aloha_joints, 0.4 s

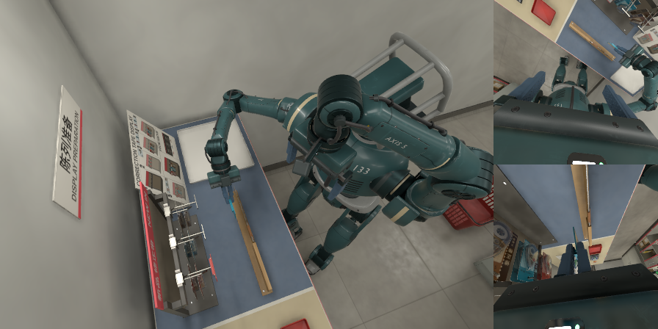R joints 47 69 -43 120 95 -70 154, 422 -211 217, 22 53 -82, -93 36 -1, 8. L joints 158 2 -119 54 158 -115 49, 351 28 623, 0 0 -100, 0 -100 0, 110. Torso joints 445. Base. Camera 639 166 1106, -34 -43 -84, -77 64 -1
[2.764, 0.037, -2.074, 0.939, 2.756, -2.013, 0.861, 1.00, 0.827, 1.196, -0.752, 2.094, 1.651, -1.227, 2.694, 0.07, 0.445, 0.000, 0.000, 0.000]

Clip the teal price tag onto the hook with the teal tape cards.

[2.763, 0.036, -2.074, 0.938, 2.756, -2.014, 0.861, 1.00, 1.091, 0.880, -0.792, 1.805, 1.580, -1.445, 2.727, 0.05, 0.445, 0.000, 0.000, 0.000]
